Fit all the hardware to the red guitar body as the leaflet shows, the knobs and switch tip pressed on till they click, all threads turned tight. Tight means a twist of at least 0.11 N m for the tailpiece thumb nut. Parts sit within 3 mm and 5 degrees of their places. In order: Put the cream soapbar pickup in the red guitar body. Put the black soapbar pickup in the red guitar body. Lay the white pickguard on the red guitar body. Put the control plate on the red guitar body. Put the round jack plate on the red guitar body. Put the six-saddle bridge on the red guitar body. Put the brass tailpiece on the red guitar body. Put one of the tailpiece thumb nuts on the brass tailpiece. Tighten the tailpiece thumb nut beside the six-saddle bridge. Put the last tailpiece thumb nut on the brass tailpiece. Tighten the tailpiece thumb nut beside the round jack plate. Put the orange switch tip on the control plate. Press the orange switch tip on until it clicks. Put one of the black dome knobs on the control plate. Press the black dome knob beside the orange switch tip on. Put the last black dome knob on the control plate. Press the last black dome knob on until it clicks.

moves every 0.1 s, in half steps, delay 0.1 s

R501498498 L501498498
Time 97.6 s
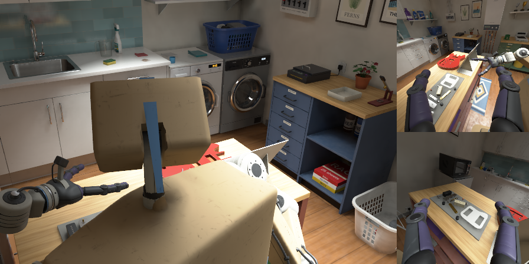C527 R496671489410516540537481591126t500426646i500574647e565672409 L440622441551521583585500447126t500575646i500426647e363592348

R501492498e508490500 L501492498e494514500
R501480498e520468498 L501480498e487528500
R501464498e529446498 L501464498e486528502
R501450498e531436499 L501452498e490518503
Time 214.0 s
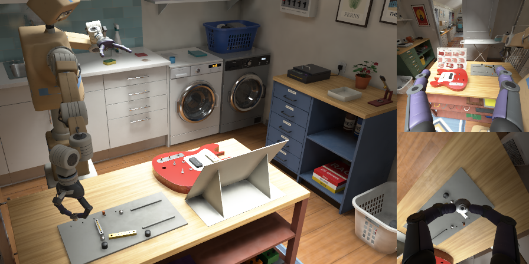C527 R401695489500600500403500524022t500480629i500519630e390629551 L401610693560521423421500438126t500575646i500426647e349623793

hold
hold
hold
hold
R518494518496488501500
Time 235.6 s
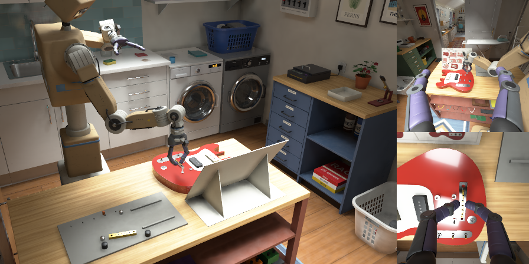C527 R484711605503600493413499450008t500487645i500512645e415664612 L417610701560521423421500438126t500575646i500426647e365622800

R529518560510500505500
R518524538507502502500
R506516519504500501500
hold
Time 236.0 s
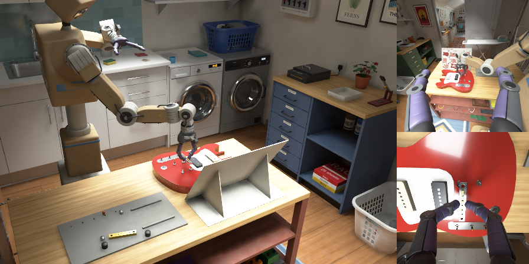C527 R492715618499600500413499451008t500486645i500511645e424659620 L417610701560521423421500439126t500575646i500426647e365622800

R498498499501500498500
hold
R496496501
hold
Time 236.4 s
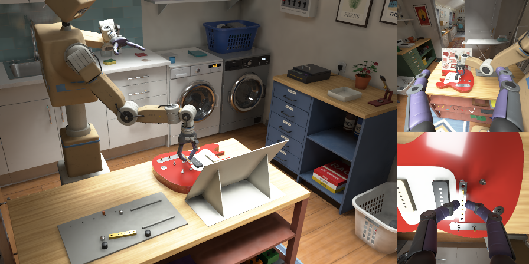C527 R492716619499600502413500451008t500486645i500511645e424659621 L417610700560521423421500439126t500575646i500426647e365622800

hold
hold
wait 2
R497504503498500501500
R495512506
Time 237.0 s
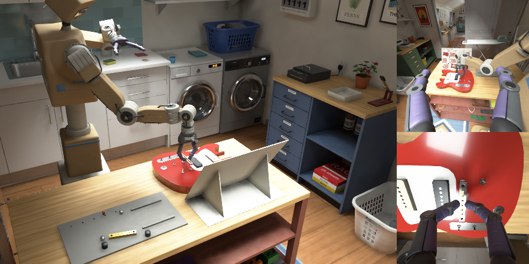C527 R492716619499600501413500451008t500486645i500511645e424659621 L417610701560521423421500439126t500575646i500426647e365622800

R497512505
R496508501
R498506501499498498500
R498508501
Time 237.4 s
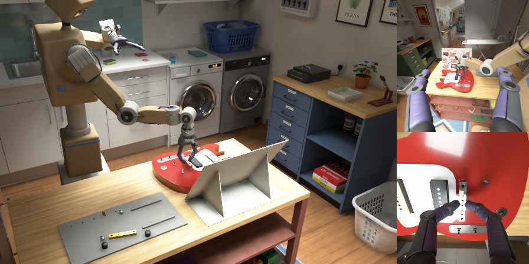C527 R492719620499600501413500451008t500486645i500511645e424659622 L417610701560521423421500439126t500575646i500426647e365622800

R496504501500500500500
hold
hold
R498502501
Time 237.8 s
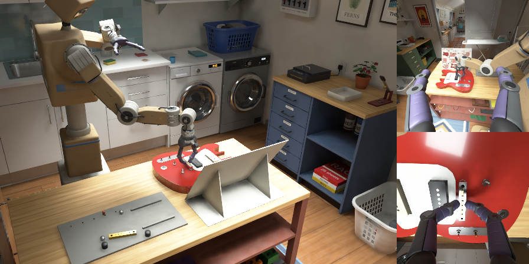C527 R492721620499600501413500450008t500486645i500511645e424659622 L417610701560521423421500439126t500575646i500426647e365622800

R496510501
R496506501
hold
hold
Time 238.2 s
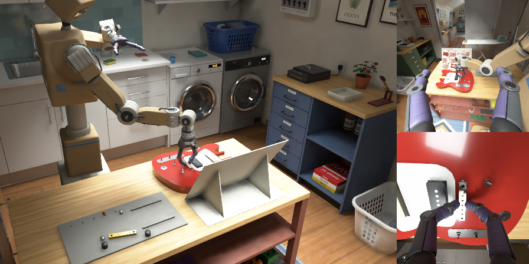C527 R492723620499600501413500450008t500486645i500511645e424659622 L417610701560521423421500439126t500575646i500426647e365622800

Rt500510496i500485493
Rt500503499i500495498
Rt500499500i500501500
Rt500497500i500503500
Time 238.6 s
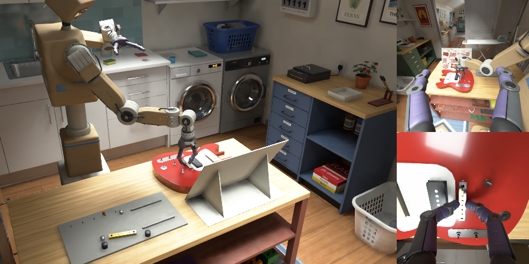C527 R492723620499600501413500450010t500485645i500512645e424659622 L417610701560521423421500439126t500575646i500426647e365622800

Ri500503500
hold
Rt500499500i500502500
Rt500498501i500503501
Ri500503501
Ri500503501
Rt500499500
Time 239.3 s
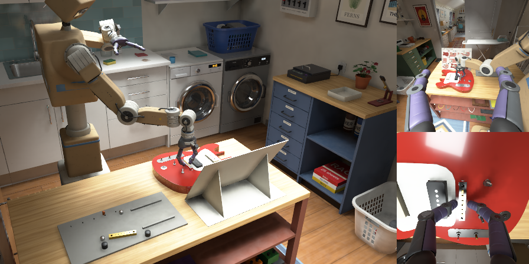C527 R492723620499600501413500450019t500481646i500517646e424659622 L417610701560521423421500439126t500575646i500426647e365622800

Rt500499500i500502501
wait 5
R498482499t500496500i500504500
R498464499
R493452490498496499500
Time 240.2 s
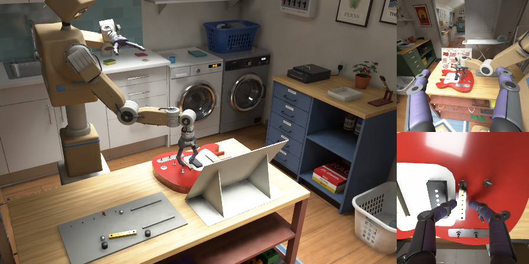C527 R492722620499600501413500450023t500480646i500520647e424659622 L417610701560521423421500439126t500575646i500426647e365622800

R486452475498492499500
R478460448495484497500
R467468420493476496500
R456480398492470494500
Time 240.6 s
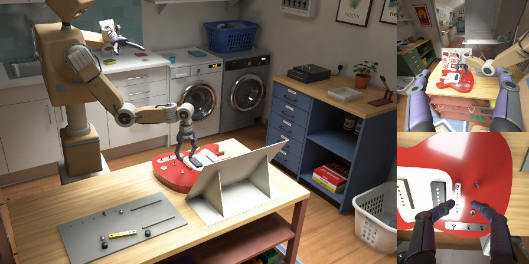C527 R489712612502600498418500443030t500477646i500523647e419662615 L417610701560521423421500439126t500575646i500426647e365622800

R451490387492466494500
R448494384492464494500e454520474
R446496385494464494500
R445496389494464495500
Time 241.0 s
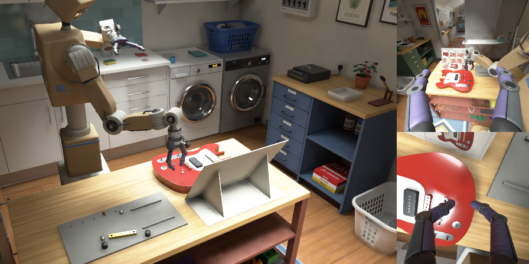C527 R480710590507600494433500426030t500477646i500523647e411666610 L417610700560521423421500439126t500575646i500426647e365622800

R445494387495462497500
R443494388498462499500
R440496387498462501500
R438496387499462502500
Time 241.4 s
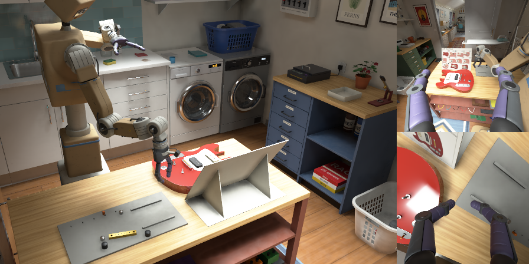C527 R468709566512599495456501410030t500477646i500523647e407667607 L417610701560521423421500439126t500575646i500426647e365622800

R437494390499462502500
R437494390499462504500
R435494390500460506500
R435496397499462509500
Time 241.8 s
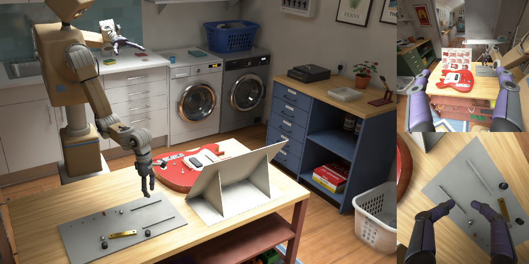C527 R453709539511599499487501401030t500477646i500523647e408661591 L417610700560521423421500439126t500575646i500426647e365622800

R435494397497462509500
R440494407497466511500
R446494420497468511500
R456498438499476509500
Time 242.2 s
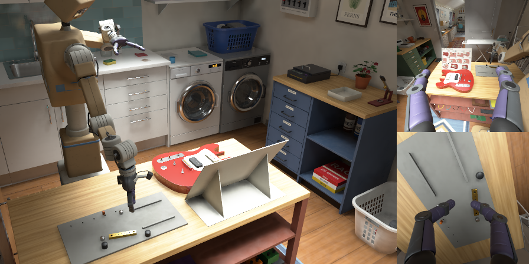C527 R441709520505600501511500401030t500477646i500523647e405654578 L417610700560521423421500439126t500575646i500426647e365622800

R466500456497482505500
R480498477497490503500
hold
hold
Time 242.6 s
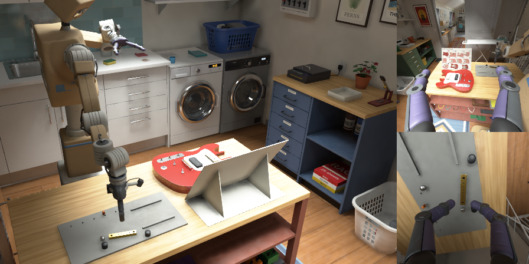C527 R434710510500600500526500403030t500477646i500523647e402646568 L417610700560521423421500439126t500575646i500426647e364622800

hold
hold
hold
R496502501 L496502501
R496514501e502518501 L496516501e503522495
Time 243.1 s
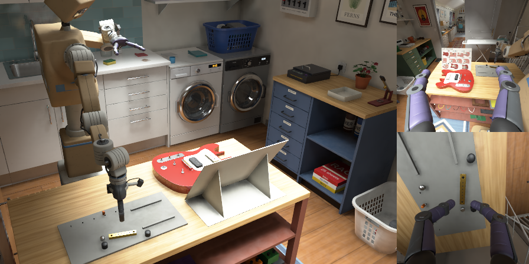C527 R434710510500600500526500403030t500477646i500523647e402646568 L417610700560521423421500439126t500575646i500426647e364623800

R496530501e506540506 L496532501e505540494
R498542501e507548508 L496542501e505548494
R498542501e508546506 L498544501e503550495
R497536503e506544506 L496536501e505542496
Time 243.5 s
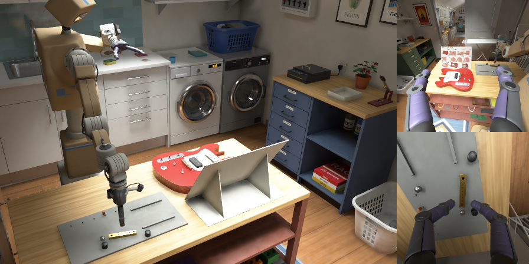C527 R434717510500600500525500403030t500477646i500523647e403653569 L417616700560521423421500439126t500575646i500426647e365630800

R497522503e506536505 L496522501e508528498
Re505518503 L496508501e506512498
L496498501e503502497
R498498501
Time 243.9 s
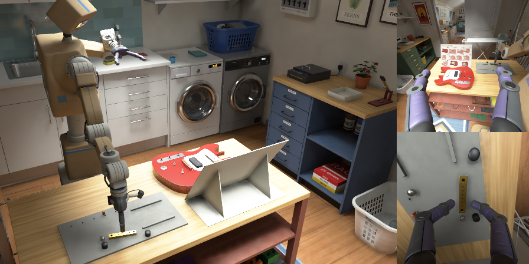C527 R434722510500600500525500403030t500477646i500523647e404661571 L417622700560521423421500439126t500575646i500426647e365636799

hold
hold
R496496501
hold
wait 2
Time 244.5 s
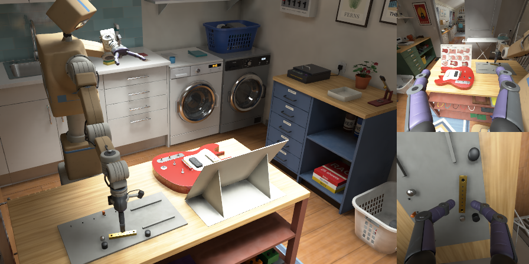C527 R434722510500600500526500403030t500477646i500523647e404660571 L417622700560521423421500439126t500575646i500426647e365636799

R497524503
R495548504
R494546502
R496530501 L496498501
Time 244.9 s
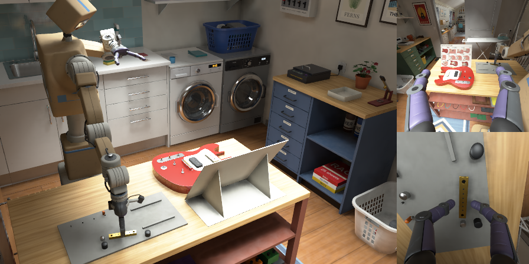C527 R434729510500600500526500403030t500477646i500523647e404660570 L417622700560521423421500439126t500575646i500426647e365636799

R498514501
hold
hold
hold
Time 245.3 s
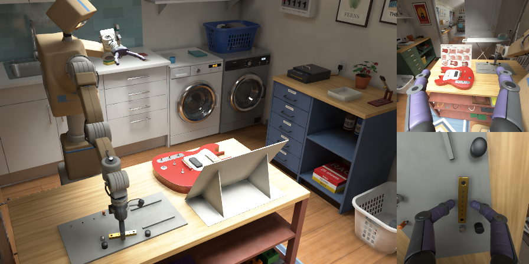C527 R434732510500600500525500403029t500477646i500523646e404659569 L417622701560521423421500439126t500575646i500426647e365636799

Rt500506500i500495500
Rt500503499i500496499
Rt500509497i500487496
Rt500514495i500478492
Rt500515495i500478491
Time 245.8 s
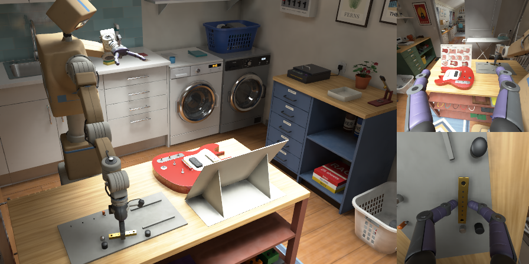C527 R434733510500600500526500403016t500483644i500515645e404659569 L417622700560521423421500439126t500575646i500426647e365636799

hold
R497496503t500513495i500482492
hold
Ri500481492
hold
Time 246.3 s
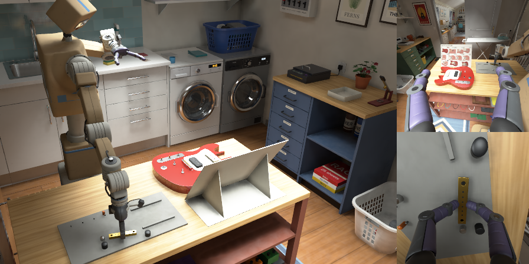C527 R434733510500600500526500403012t500485644i500514644e404659569 L417622700560521423421500439126t500575646i500426647e365636799

R498488501
R496476501
R497460503
R497454503
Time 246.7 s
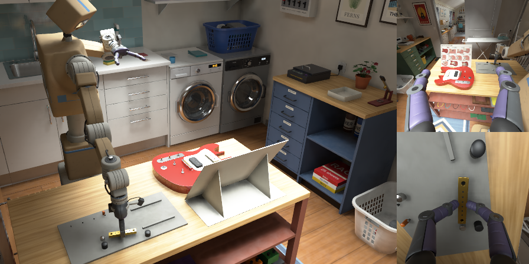C527 R434730510500600500526500403012t500485644i500513645e404660570 L417622700560521423421500439126t500575646i500426647e365636799

R498466501
R498484501
hold
hold
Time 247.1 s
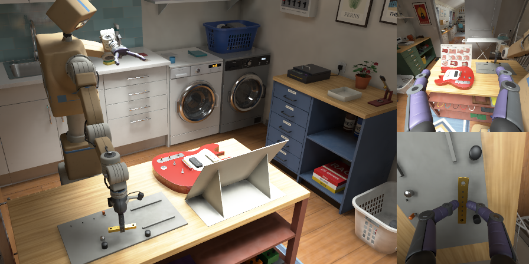C527 R434725510500600500526500403012t500485644i500513645e404661571 L417622700560521423421500439126t500575646i500426647e365636799

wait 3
R496492501 L496494501
R496480501e504484501 L496482501e503484497
R498464501e504466501 L496466501e503470497
R498450501e504456501 L496452501e503456497
